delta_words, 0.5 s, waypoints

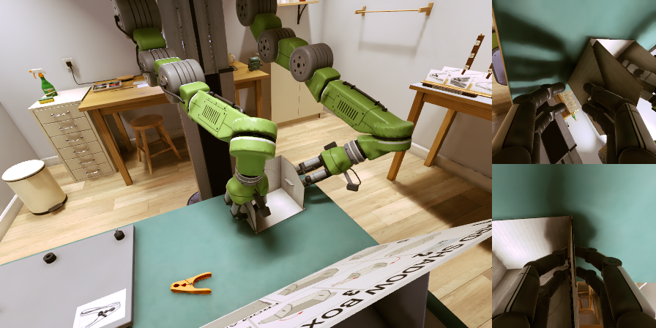R -35 430 425, -14 95 28, -90 0 -44, 0, tips 18 -7 146, 18 6 146, -18 8 146, -18 -6 146. L 123 415 518, -79 59 17, -54 -52 -66, 26, tips 18 21 147, 18 -21 146, -18 -21 147, -18 21 146. Base. Camera 467, -4 56 83, 100 7 0

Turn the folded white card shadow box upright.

R right 0 tipaway 0t500520488i499468479m499469480r499529482 L right 3 away 2 tipaway 0 open 1t500500499i500500500m500500500r500500500 B500500500
